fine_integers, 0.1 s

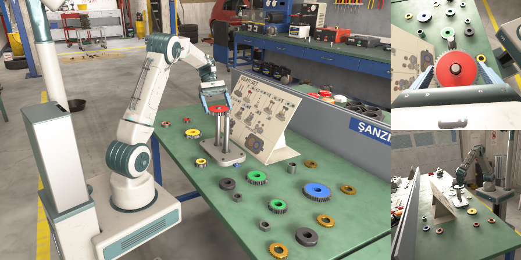R 520 66 198, -23 -67 -71, -94 33 0, 98. Base. Camera -276 -767 644, 56 70 -43, 77 -63 -2
51952,6585,19841,14133,-19906,5838,9792,0,0,0

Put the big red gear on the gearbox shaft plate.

51882,6648,16578,14145,-19881,5847,8600,0,0,-1
